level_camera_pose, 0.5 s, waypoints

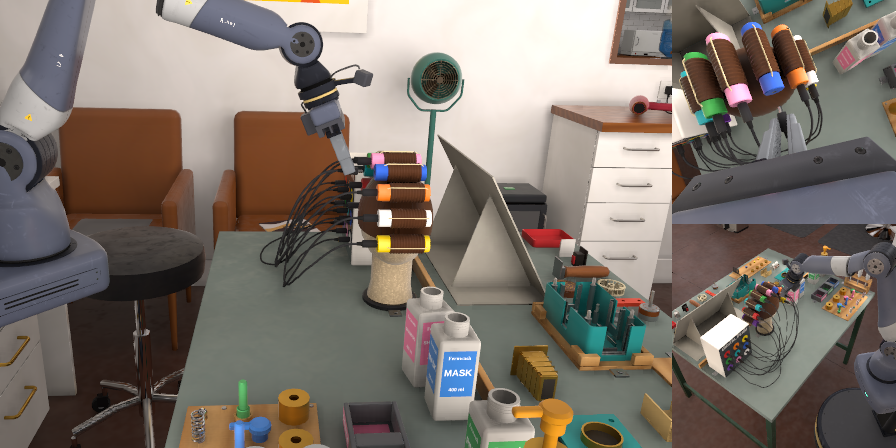R 30 259 1084, 39 92 0, -1 0 -100, 12. Base. Camera 545, 1 32 95, 100 -4 0
R507565521539592500499500400012 B500500500

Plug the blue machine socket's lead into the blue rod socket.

R514565520539592504509500400000
